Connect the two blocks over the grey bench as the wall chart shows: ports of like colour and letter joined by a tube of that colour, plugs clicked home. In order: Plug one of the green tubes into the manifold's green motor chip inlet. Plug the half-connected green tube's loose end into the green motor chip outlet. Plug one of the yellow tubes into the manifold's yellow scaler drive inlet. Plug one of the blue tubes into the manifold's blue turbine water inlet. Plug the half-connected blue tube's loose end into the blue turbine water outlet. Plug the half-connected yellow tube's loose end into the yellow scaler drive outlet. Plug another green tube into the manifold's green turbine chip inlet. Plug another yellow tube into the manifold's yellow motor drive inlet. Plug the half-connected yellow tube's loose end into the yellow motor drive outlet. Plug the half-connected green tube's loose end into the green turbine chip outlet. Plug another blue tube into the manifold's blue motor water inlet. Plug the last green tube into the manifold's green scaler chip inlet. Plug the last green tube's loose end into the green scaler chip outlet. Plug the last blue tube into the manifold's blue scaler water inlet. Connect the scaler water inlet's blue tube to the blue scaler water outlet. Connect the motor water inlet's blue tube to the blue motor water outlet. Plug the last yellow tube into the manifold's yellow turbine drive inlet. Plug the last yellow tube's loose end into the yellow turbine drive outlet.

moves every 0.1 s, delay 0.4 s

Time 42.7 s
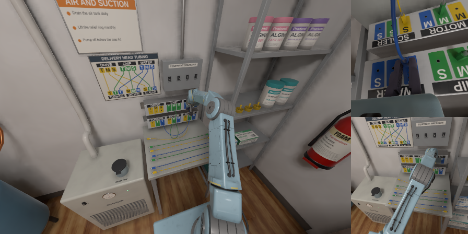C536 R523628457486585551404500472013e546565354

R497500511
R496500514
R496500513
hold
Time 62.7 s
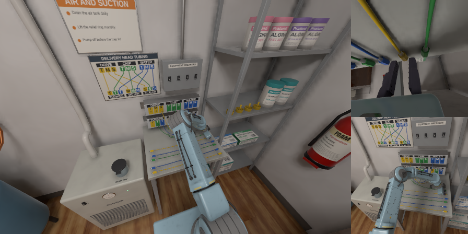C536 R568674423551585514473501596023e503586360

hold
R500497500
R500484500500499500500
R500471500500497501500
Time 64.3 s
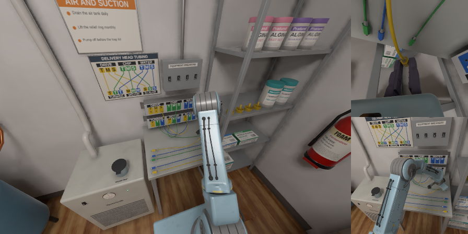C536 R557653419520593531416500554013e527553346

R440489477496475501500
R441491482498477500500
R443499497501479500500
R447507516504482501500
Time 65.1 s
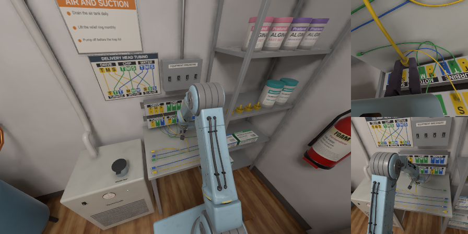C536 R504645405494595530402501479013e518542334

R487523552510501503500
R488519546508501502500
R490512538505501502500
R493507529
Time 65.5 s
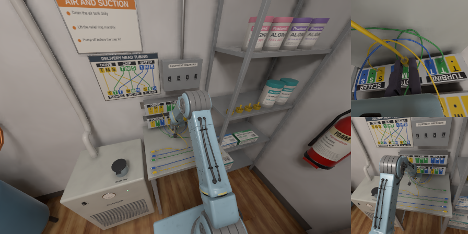C536 R493654423488591540404500471013e515553344

R497503516
R499501505501500500500
hold
R501500500
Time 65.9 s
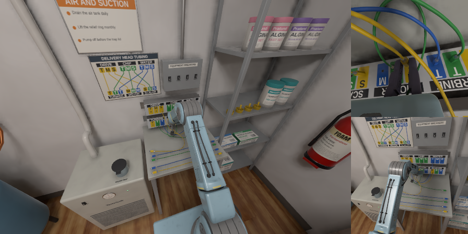C536 R487662442485586550404500472013e512569355

hold
hold
R498501507
R497501513
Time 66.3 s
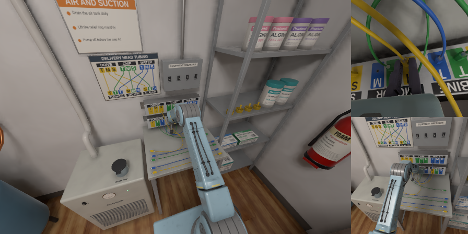C536 R486662447485585551404500472013e512573357

R496501513
R497499510
R496500511
R496501515
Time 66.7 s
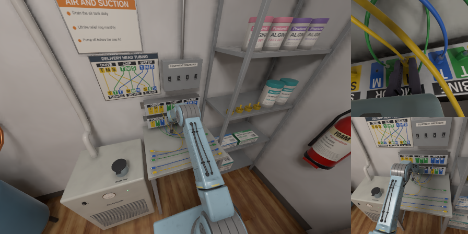C536 R486662449485585551404500472013e512574357

R497501513
hold
hold
hold
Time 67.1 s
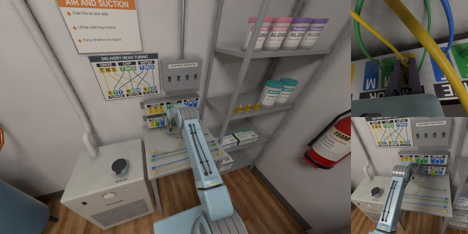C536 R484662453485585550404500472013e511578360

hold
hold
hold
hold
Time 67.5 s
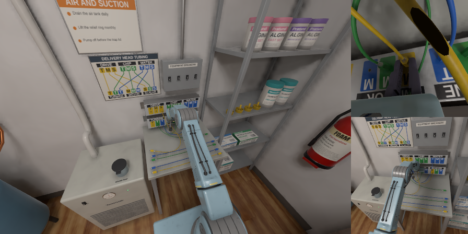C536 R484662454486586549404500472013e510580360

hold
hold
hold
hold
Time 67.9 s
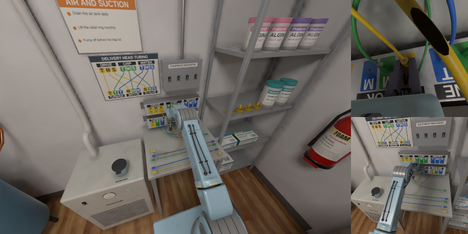C536 R484662454486586549404500472013e510580360

hold
R499500505
R500500502502500500510
R501500501502500500509
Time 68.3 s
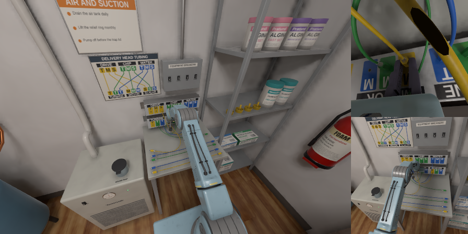C536 R484662454486586549404500472013e510580360

hold
hold
R501499499
R502489491
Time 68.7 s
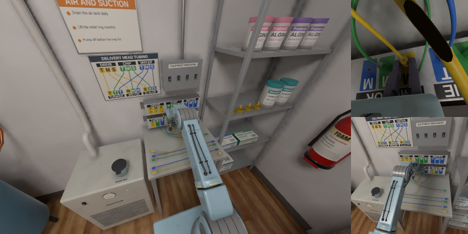C536 R484662454486585550404500473020e510580360

R504479480499500500500
R508480464495500499500
R513491451490500497500
R516497443488500496500
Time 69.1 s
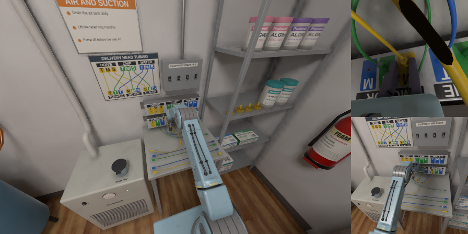C536 R484662453486585551404500472023e511579359

R516499439487499496500
R512501437488494496500
R505501439491488497500
R491501449497480499500
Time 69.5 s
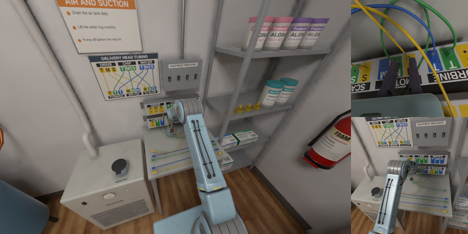C536 R488656436488589543404500473023e512565352

R478502462502473501500
R472503472504470503500
R471502476505470505500
R471502478505470506500
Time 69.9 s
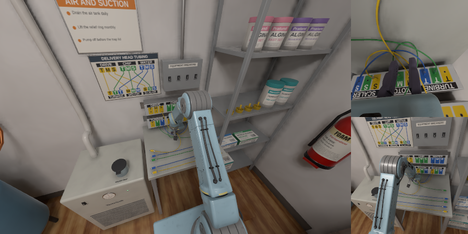C536 R491656408486595529410500457023e517549341

R471502479504470507500
R471502479503470507500
R472502480503470508500
R471509480502472508500
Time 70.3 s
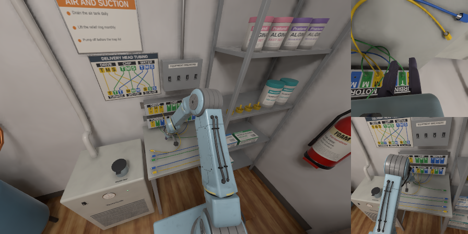C536 R480657398471592526433500426023e524548341

R472516483501477507500
R478523488501486504500
R486525494
R493517497
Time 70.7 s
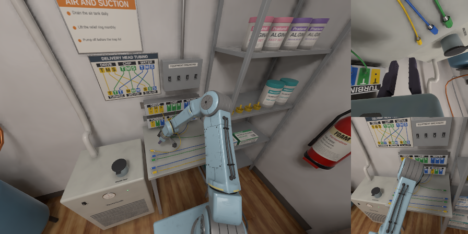C536 R466659388452587511477500403023e539558350

hold
R501500500500500500500
hold
R499502500
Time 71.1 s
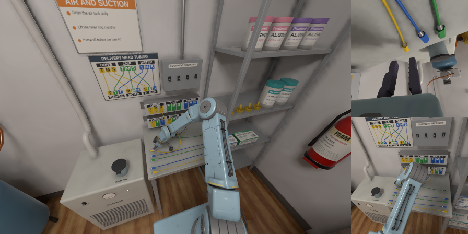C536 R459667385448585506489500401023e538566355

R492510500500503500500
R485519500500506500500
R487522500
R493518501500502500478
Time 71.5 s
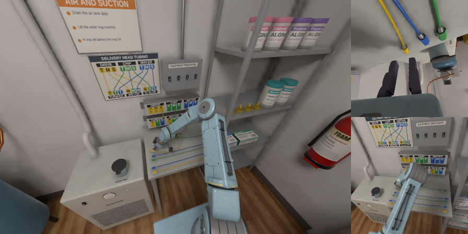C536 R459668385448585506489500401023e537567356

R497510501
hold
hold
hold
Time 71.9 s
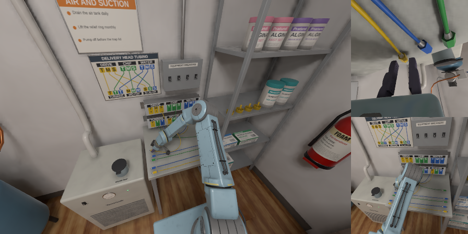C536 R455676385448585508484500401022e530570358

hold
R501498500
R504486500
R508471501500502499500
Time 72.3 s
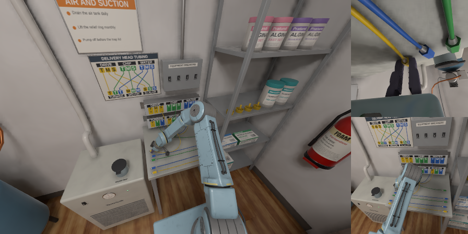C536 R454677385448585509483500401012e528572358

R510460506499507496500
R508456512497513492500
R507452520496520488500
R507449525495525487500
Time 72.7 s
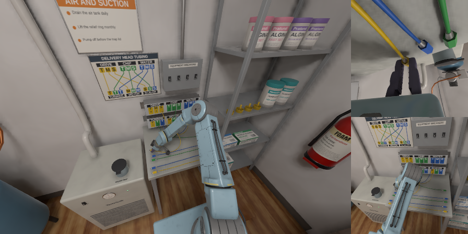C536 R455673385448585509483500401012e529570357

R506449532495528489500
R506454538496529493500e476486482
R504463545500530499500
R503471549505530504500
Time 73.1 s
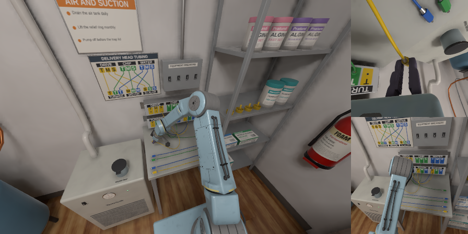C536 R459653392462591516460499408012e524553346

R501478551509529506500
R501482551511527506500
R500486549511524505500
R498490544509519504500
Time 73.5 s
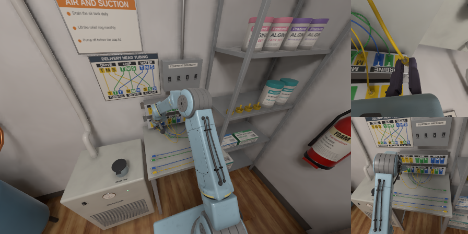C536 R462634411477593529422500438012e512546337

R495497536505511502500
R494502528
R496503516501501500500
R499501506
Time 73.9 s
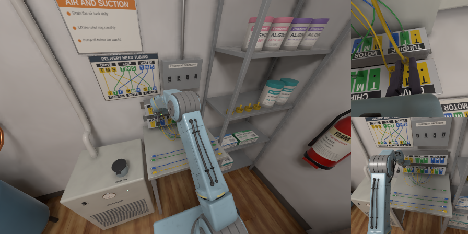C536 R462628429483587547406500466012e504550338

hold
hold
hold
R499499504
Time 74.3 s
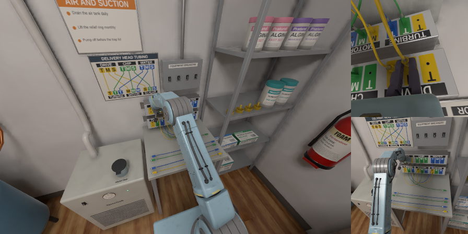C536 R460628439485585551404500472012e500558343

R497499509
R497500511
R497501510
R497500512
R496500514
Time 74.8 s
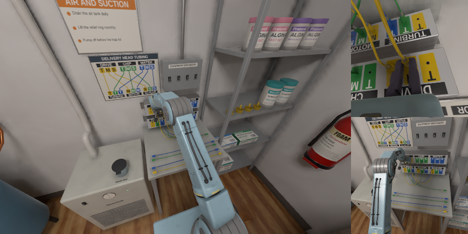C536 R460627441485585551404500472012e499560345

R496500513
hold
R498500507
hold
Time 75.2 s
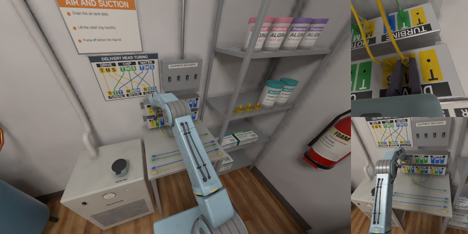C536 R459627444486585550404500473012e498564348

hold
R499500504
R500500501502499500511
hold
hold
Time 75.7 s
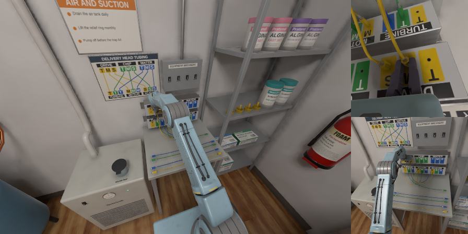C536 R458627446486586549404500473012e498566349

hold
R501499498
R503488490500501500500
R509477481499503500500
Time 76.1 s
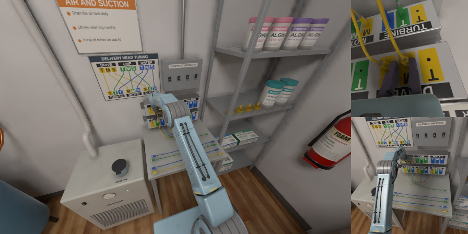C536 R458627446486585550404500472023e498565348

R527479474496511499500
R546493472492518498500
R558500471490522499500
R561502471490524500500
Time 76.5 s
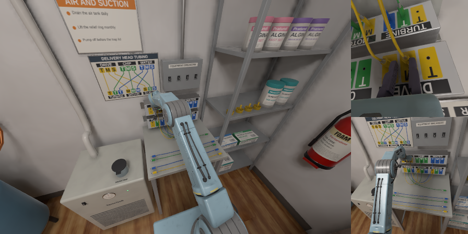C536 R460622442486585550403500474023e499559344

R562507474492525500500
R563515477494525500500
R562524483498525499500
R559531489501524498500
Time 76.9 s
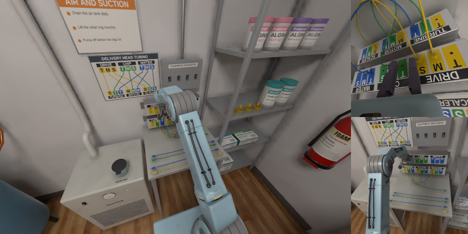C536 R482621429501591541400499504023e504547335

R557535492503524498500
R558535493504524498500
R557535493504523497500
R557535493503523496500
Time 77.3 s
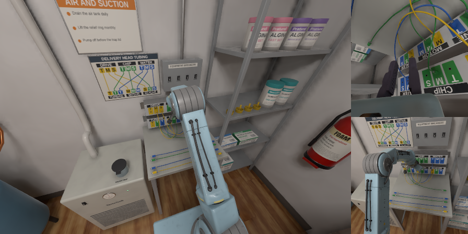C536 R505628422514592536407500536023e507543332

R557535493503523496500
R556535493503523496500
R557535493503523496500
R554534497503523496500
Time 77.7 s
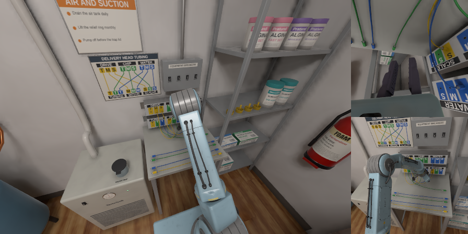C536 R530644418529590533425500566023e506548337

R536530517502520496500
R517525536500517497500
R501516540500512499500
R495508532500507500500
